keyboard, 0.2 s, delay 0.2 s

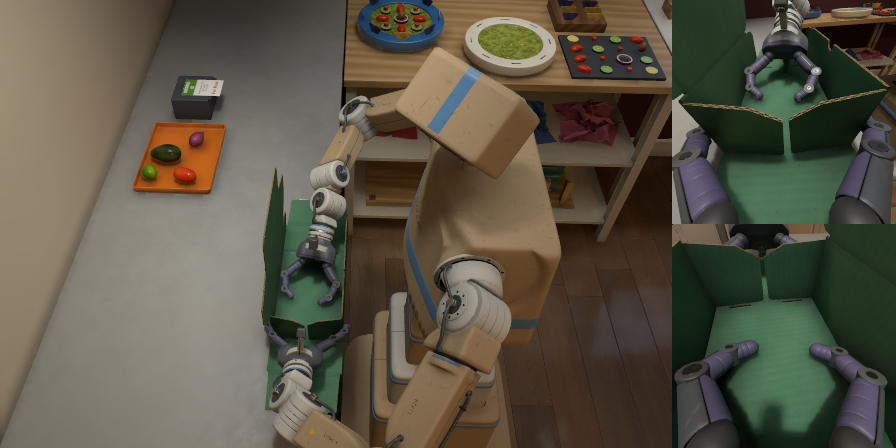R -72 1210 811, -22 48 -85, -97 1 26, 55, tips 0 -36 136, 0 36 136. L -67 1185 734, 7 34 94, 100 1 -8, 126, tips 0 88 136, 0 -84 139. Base. Camera 1219, 0 76 65, 100 0 0

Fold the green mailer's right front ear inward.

R> d2 r20 w29 k1 q2 z5 thumb 0 -5 4 index 0 5 4 L> f1 s1
